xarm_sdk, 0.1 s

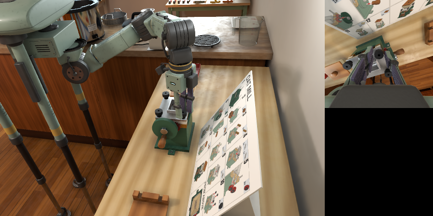R 699 -291 169, 0 0 -100, -50 -87 0, 31. Base. Camera 750 -908 645, -15 79 -60, 99 12 -9
arm.set_servo_cartesian([698.5, -290.7, 169.1, -179.8, 0.2, -29.8])
arm.set_gripper_position(219)
base.move(0.0, 0.0, 0.0)

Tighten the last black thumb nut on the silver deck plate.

arm.set_servo_cartesian([698.5, -290.7, 169.1, -179.8, 0.2, -0.3])
